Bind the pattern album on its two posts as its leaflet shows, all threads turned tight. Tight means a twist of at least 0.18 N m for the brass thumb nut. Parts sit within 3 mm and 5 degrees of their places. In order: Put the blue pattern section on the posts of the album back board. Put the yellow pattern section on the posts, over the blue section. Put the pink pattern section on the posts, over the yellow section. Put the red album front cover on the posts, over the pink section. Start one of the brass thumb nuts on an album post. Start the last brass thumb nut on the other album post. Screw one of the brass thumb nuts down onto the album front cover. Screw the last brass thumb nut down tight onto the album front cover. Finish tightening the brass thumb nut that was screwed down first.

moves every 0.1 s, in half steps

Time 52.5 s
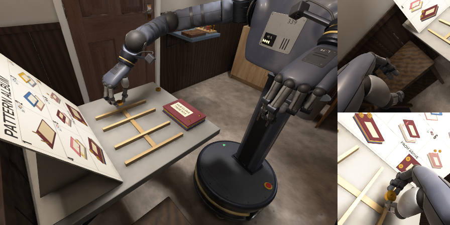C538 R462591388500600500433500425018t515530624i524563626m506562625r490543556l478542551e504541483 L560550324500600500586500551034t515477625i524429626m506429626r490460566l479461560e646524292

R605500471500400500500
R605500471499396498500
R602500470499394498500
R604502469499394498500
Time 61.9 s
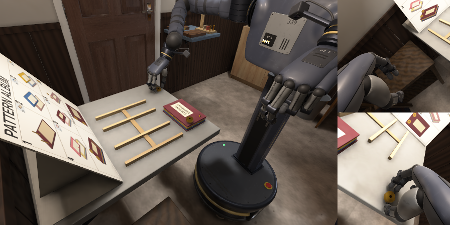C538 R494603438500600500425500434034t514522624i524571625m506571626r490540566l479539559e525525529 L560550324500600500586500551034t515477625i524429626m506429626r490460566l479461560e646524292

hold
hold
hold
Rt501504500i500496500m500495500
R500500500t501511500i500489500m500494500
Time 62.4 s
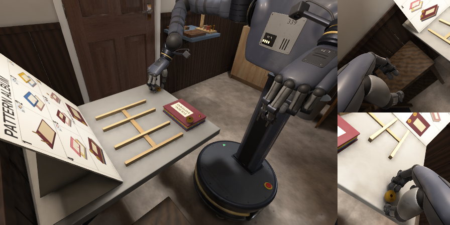C538 R494604439500600500425500434033t515523624i524570625m506570626r490540566l479539559e525525529 L560550324500600500586500551034t515477625i524429626m506429626r490460566l479461560e646524292

Rm500494500
Rt500504500i500494500m500494500
Ri499498499m500498499
Rt501507497i499496498m500497498r500500499l500500499
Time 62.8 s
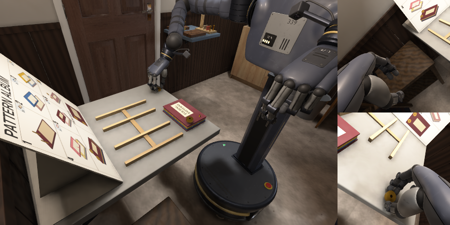C538 R494604439500600500425500434020t515528625i524563626m506563626r490540566l479539559e525525529 L560550324500600500586500551034t515477625i524429626m506429626r490460566l479461560e646524292

Rt502513496i499494498m500496498r500500497l500500497
Rt501511497i499495499m500497499l501500497
R500500500t501509498i499494499r500500497
Rr500500497l501501498
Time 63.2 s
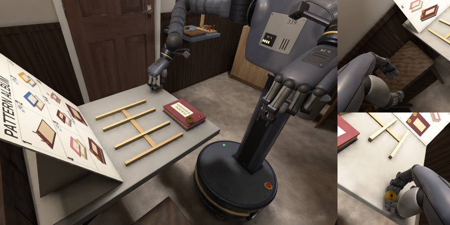C538 R494604439500600500425500434019t515530624i524564626m506564625r490540563l479539557e525525529 L560550324500600500586500551034t515477625i524429626m506429626r490460566l479461560e646524292

Rl500500498
Rr500500497l500500498
Rr500500497l500500498
R500498500
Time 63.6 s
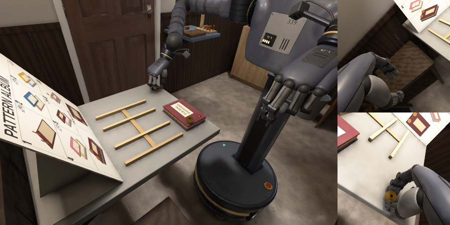C538 R494604439500600500425500434019t515530624i524563626m506564625r490540559l479540554e525525529 L560550324500600500586500551034t515477625i524429626m506429626r490460566l479461560e646524292

R500484500r500501498l500501498
R500466500
R505446493
R511436483r499501499l500501499
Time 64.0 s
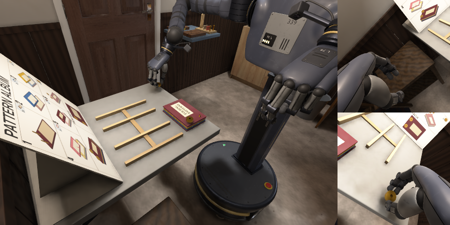C538 R494597438500600500425500434019t515530624i524563626m506564625r491541558l479541552e526524530 L560550324500600500586500551034t515477625i524429626m506429626r490460566l479461560e646524292

R526454461498490501500e482486483
R540480440500478500500e465488464
R546494430500458500500r500501499e459494458
R550500428500438500500e463492456
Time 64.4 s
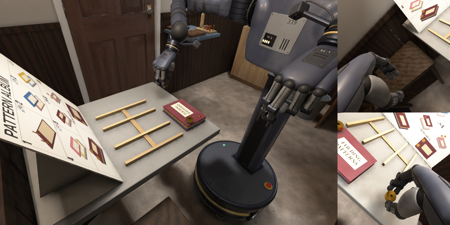C538 R502591427500600500437500422019t515530624i524563626m506564625r490541557l478542552e520522524 L560550324500600500586500551034t515477625i524429626m506429626r490460566l479461560e646524292

R549500430500424500500e463484452 Le504496498
R547500431500418500500t502511497i498493497m500496498r500501499e460480440
R543500433498416501500t502512496i498492497m500495498e460476435
R541500437497418499500t502513496e462482425
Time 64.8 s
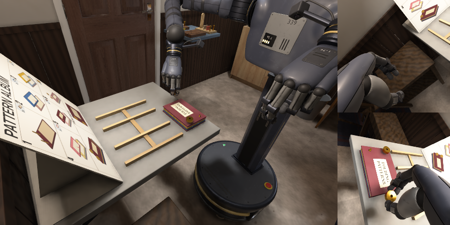C538 R514591410500600500500500400018t515530624i524563625m506563625r490543556l478542551e512517511 L560549324500600500586500551034t515477625i524429626m506429626r490460566l479461560e646524292

R540500440500418500500e464504424
R540500440500416500500e466530421
R544500438497414499500
R546500434497412499500
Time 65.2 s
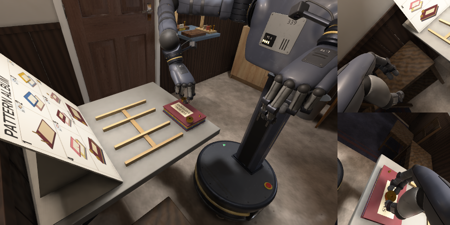C538 R521591398500600500553500415018t515530624i524563625m506563625r490543556l478542551e504521493 L560550324500600500586500551034t515477625i524429626m506429626r490460566l479461560e646524292

R548498429498414501500
R550498428500422500500e489520370
R545504437500436500500e498514387
R531512456498456501500
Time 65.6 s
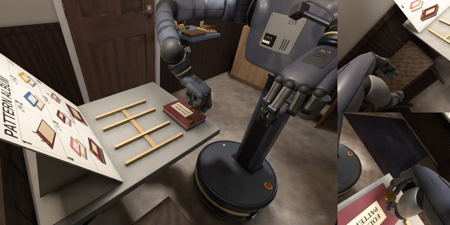C538 R532592383500600500591500458018t515530624i524563625m506563625r490543556l478542551e501526467 L560550324500600500586500551034t515477625i524429626m506429626r490460566l479461560e646524292

R516514475498476501500
R507508492500490500500t501511497m500497499
R502502499t501508498i499494498m500498499
hold
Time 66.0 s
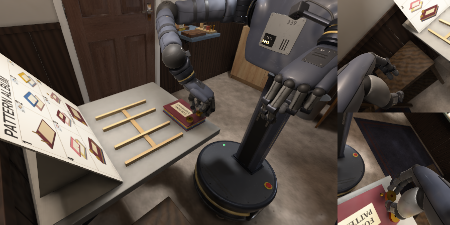C538 R534594380500600500595500469019t515530624i524563625m506564625r490543556l478542551e502529460 L560550324500600500586500551034t515477625i524429626m506429626r490460566l479461560e646524292

hold
R505504509
R510506518
R509508516
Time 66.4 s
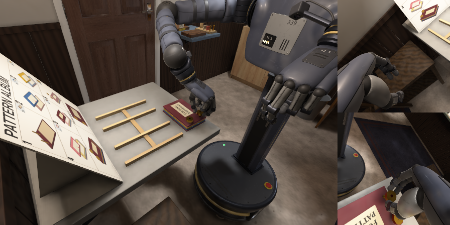C538 R535594382500600500595500468019t515530624i524563625m506564625r490543556l478542551e502529462 L560550324500600500586500551034t515477625i524429626m506429626r490460566l479461560e646524292

R505508509
R502508504
R502508499
R500510500
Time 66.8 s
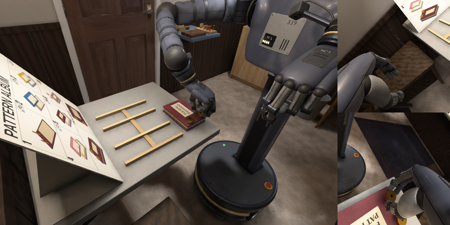C538 R536596382500600500595500468019t515530624i524563625m506564625r490543556l478542551e502530463 L560550324500600500586500551034t515477625i524429626m506429626r490460566l479461560e646524292

R500510500
hold
Rt500510498m500498500
Rt500511497i499493498m500497500
Rt501513496
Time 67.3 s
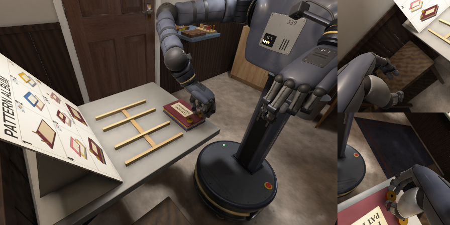C538 R536597383500600500595500468019t515530624i524563625m506563625r490543556l478542551e502530463 L560550324500600500586500551034t515477625i524429626m506429626r490460566l479461560e646524292

R500504500500506500500i499492498m500496499
R500504500500542500500e497488531
R500504500500578500500
R500502500500582500500t501513497e495454546
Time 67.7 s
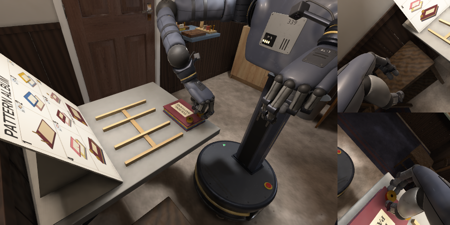C538 R536597383500600500577500436018t514530624i524562625m506563625r490543556l478542551e501528469 L560550324500600500586500551034t515477625i524429626m506429626r490460566l479461560e646524292

R498502501500570500500
R497504499500564500500e500442509
R499504498500560500500e502434499
R498504501500552500500
